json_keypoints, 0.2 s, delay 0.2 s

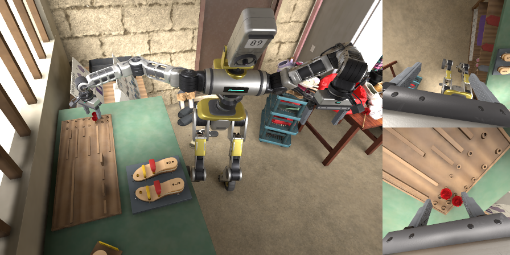R 15 -739 862, -3 2 -100, -43 -90 0, 68. L 412 231 1230, 0 0 -100, 0 -100 0, 110. Base. Camera 983 -289 1787, -69 7 -72, 4 100 6
{"right": {"points": [18.6, -741.3, 982.3, 33.7, -699.9, 862.4, -4.5, -779.0, 862.4]}, "left": {"points": [412.0, 230.7, 1350.0, 412.0, 165.6, 1230.1, 412.1, 295.6, 1230.0]}, "base": [0.0, 0.0, 0.000]}

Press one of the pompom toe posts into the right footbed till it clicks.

{"right": {"points": [18.8, -742.3, 973.4, 26.6, -715.8, 853.4, 2.8, -765.2, 853.5]}, "left": {"points": [412.0, 230.8, 1349.9, 411.9, 165.7, 1230.0, 412.0, 295.7, 1229.9]}}
